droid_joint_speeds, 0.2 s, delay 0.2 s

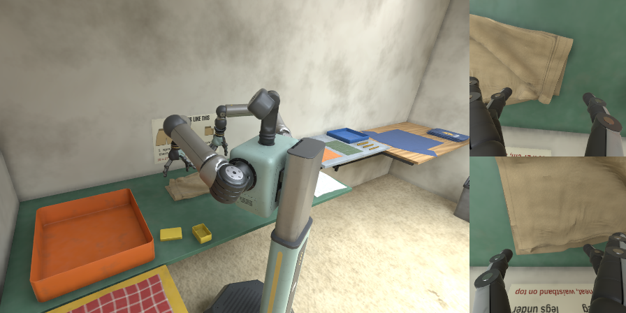R joints 120 54 -122 99 -78 12 62, 550 -370 136, 7 -2 -100, 33 94 0, 118, tips 0 -69 145, 23 98 133, 0 67 147, -23 102 129. L joints 113 -8 -122 63 -68 34 51, 604 -50 130, 2 1 -100, 35 94 1, 118, tips 0 69 145, 23 -103 129, 0 -67 147, -23 -98 133. Torso joints 666. Base. Camera -324 871 830, 47 -78 -42, -84 -54 7

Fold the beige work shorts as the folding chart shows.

[-0.06, -0.07, 0.01, -0.07, 0.08, -0.03, -0.04, 0.28, 0.000, 0.014, 0.004, 0.000, 0.000, 0.000, 0.000, -0.035, 0.003, 0.000, 0.000, 0.000, 0.01, 0.11, 0.21, 0.44, 0.03, -0.32, 0.31, 0.29, 0.000, -0.013, 0.001, 0.000, 0.000, 0.000, 0.000, 0.034, 0.000, 0.000, 0.000, 0.000, 0.000, 0.000, 0.000, 0.00]
